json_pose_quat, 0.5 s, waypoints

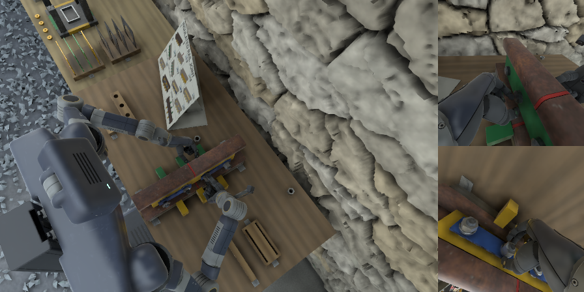R 415 -5 84, 0 98 -21, -1 -21 -98, 36, tips 15 22 124, 24 73 125, 6 71 125, -10 41 66, -21 39 59. L 401 101 87, 0 -71 -71, -100 -1 0, 9, tips 15 -30 124, 15 -63 125, 6 -43 74, -10 -40 66, -21 -39 60. Base. Camera 178 -297 1286, 27 30 -91, 83 -55 7
{"right": {"position": [0.415, -0.005, 0.084], "rotation": [0.629, -0.777, 0.003, 0.004], "gripper": 0.036, "thumb": [0.015, 0.022, 0.124], "index": [0.024, 0.073, 0.125], "middle": [0.006, 0.071, 0.125], "ring": [-0.010, 0.041, 0.066], "little": [-0.021, 0.039, 0.059]}, "left": {"position": [0.401, 0.101, 0.087], "rotation": [0.269, 0.655, -0.652, 0.271], "gripper": 0.009, "thumb": [0.015, -0.030, 0.124], "index": [0.015, -0.063, 0.125], "middle": [0.006, -0.043, 0.074], "ring": [-0.010, -0.040, 0.066], "little": [-0.021, -0.039, 0.060]}, "base": [0.000, 0.000, 0.000]}

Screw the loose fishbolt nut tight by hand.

{"right": {"position": [0.414, -0.009, 0.085], "rotation": [0.638, -0.770, 0.002, 0.001], "thumb": [0.014, 0.021, 0.124], "index": [0.024, 0.072, 0.125], "middle": [0.006, 0.073, 0.125]}, "left": {"position": [0.399, 0.099, 0.088], "rotation": [0.270, 0.653, -0.653, 0.272], "thumb": [0.015, -0.030, 0.125], "index": [0.015, -0.065, 0.126], "middle": [0.006, -0.043, 0.075], "ring": [-0.010, -0.040, 0.067], "little": [-0.021, -0.038, 0.059]}}
